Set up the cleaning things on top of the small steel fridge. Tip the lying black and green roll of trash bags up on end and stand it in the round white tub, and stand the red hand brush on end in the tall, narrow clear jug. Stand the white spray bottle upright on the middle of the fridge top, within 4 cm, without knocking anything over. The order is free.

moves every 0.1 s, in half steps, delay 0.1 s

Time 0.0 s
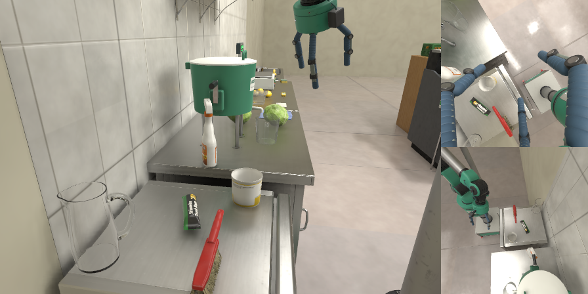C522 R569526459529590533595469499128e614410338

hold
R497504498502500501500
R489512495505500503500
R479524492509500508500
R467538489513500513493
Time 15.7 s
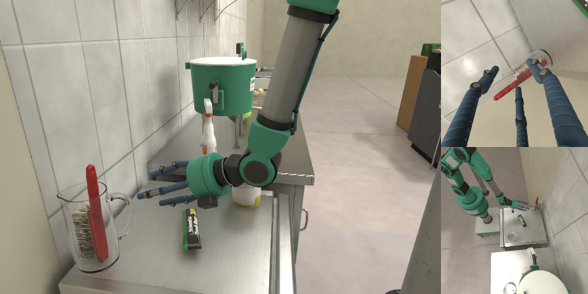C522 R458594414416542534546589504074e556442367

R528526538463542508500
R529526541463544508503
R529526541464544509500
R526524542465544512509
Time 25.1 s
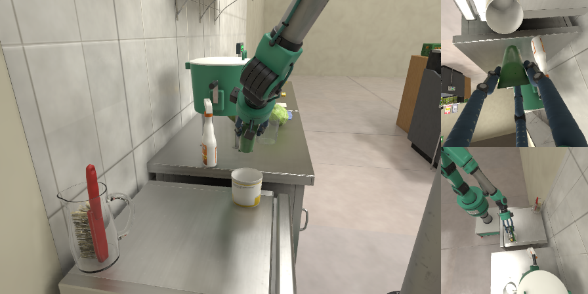C522 R521571476499566575414538466059e581423365

R502506504472522500500
R501506505467526504500
R500506507466530505500
R499506506467530508500
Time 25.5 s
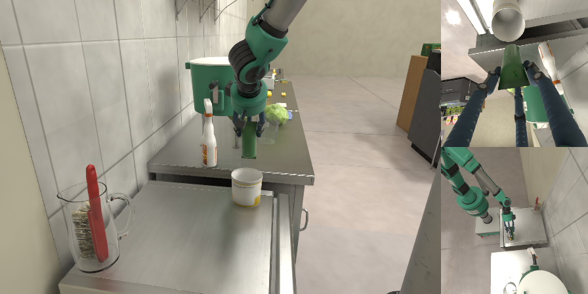C522 R522572477510580559408530474059e578423371

R498512503465530512500
R501520503465530512500
R498534503473524509500
R497552501482516506500
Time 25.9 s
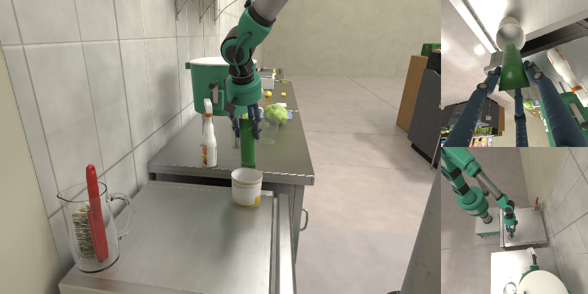C522 R521576478514593534402519489059e576427380

R501570498492508505500
R501580498
R499578497
R497570493
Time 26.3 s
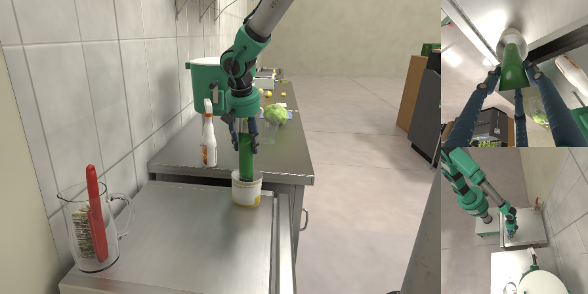C522 R521591478513595528401516493059e570433388

R498556492
R498542492
R496528491
R498520492
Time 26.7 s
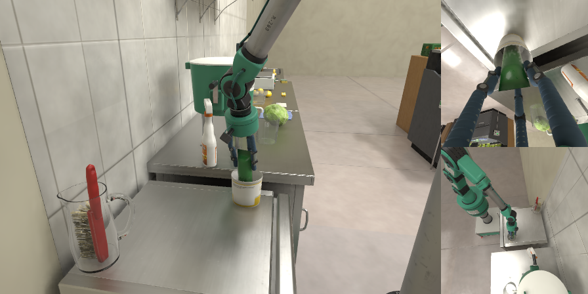C522 R520603476513595528401516493059e566438391

R499512495
R499506497
R498504499
hold
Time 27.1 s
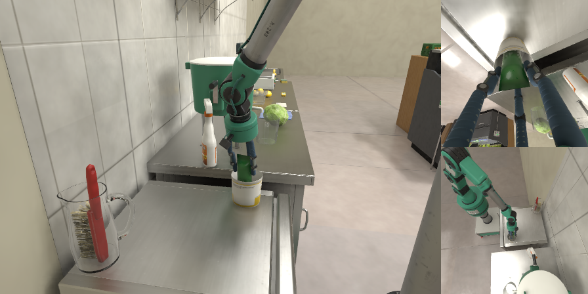C522 R520605475513595528401516493059e565438392

hold
R500498500500500500500
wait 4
R500500500500500500525
hold
hold
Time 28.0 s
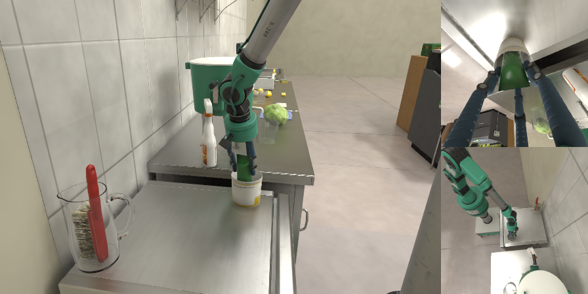C522 R520605475513595528402516493059e565438392

hold
hold
hold
hold
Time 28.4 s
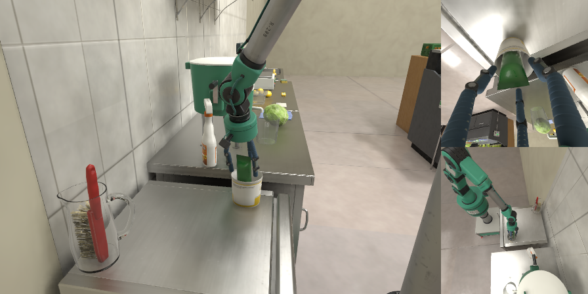C522 R520605475513595528402516493084e565439392

hold
R499494497
R499486495
R497468493
R495454490
R492444479503498499500
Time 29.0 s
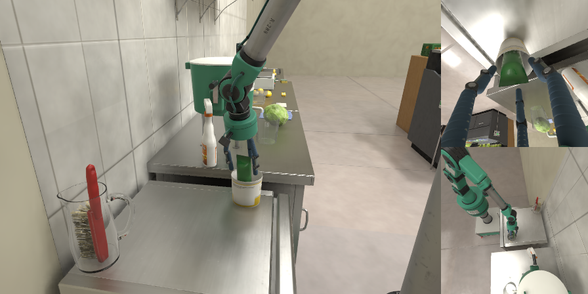C522 R519601474513595528401516493084e567435388

R488442469505496499507
R477444468513494498500
R469450474520492498519
R457458486526490499500
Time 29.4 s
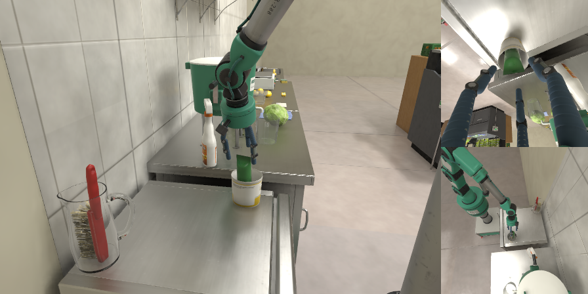C522 R515589468512593536402517491084e570429377

R446460505533488504533
R439462535535488507500
R437466562535488512510
R444480588531490514500
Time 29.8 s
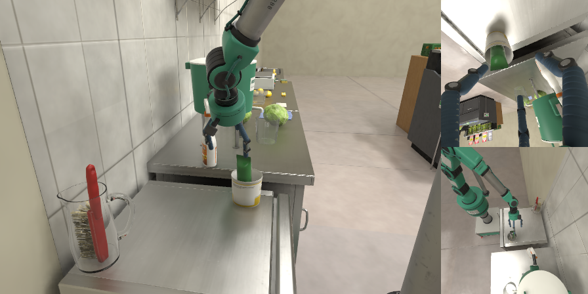C522 R503580472506582557402516487121e567429372

R455496601528490515500
R466514606526492516500
R477530600523492516500
R488538586518494513500
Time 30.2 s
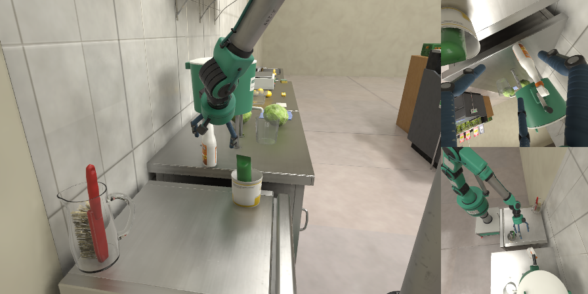C522 R494581493494569572402509483128e563438382

R496540568513494513500
R502530548511496509500
R503520530506496506500
R501510514
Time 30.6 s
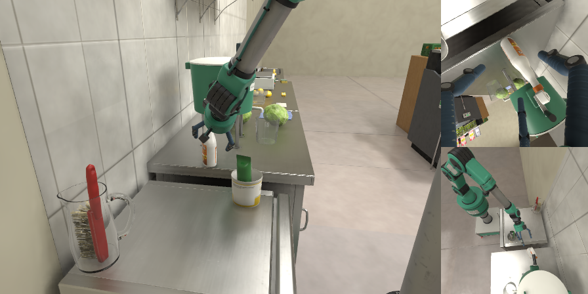C522 R493588506487563577402504481128e561446390

hold
R500498500502500501500
hold
R502500501
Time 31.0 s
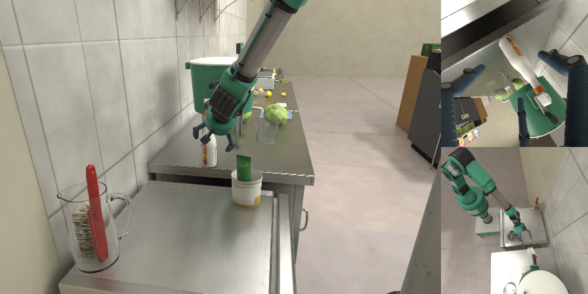C522 R493589507486562577402503480128e561446390

R502500501
R499506509
R498514520
R495524532
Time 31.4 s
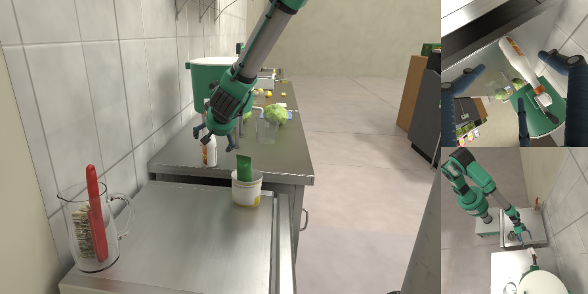C522 R493590509486562577402503480128e560448392

R494536545
R491544558
R490548562500502500500
R490544559
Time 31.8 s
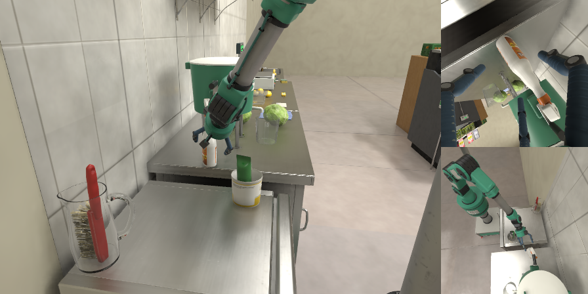C522 R491598519486562577402503480128e556457401

R490542555
R493536550
R493530543
R494524534
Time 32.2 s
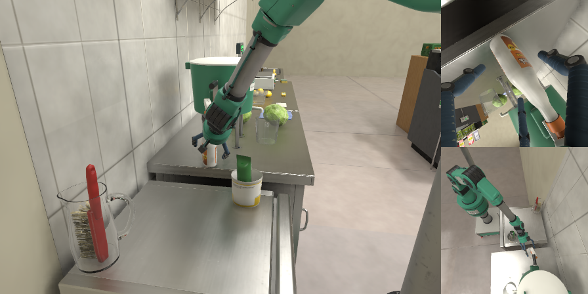C522 R489607531487562577402503481128e553466409

R496520526
R496514519502500501500
R498508511
R500502504
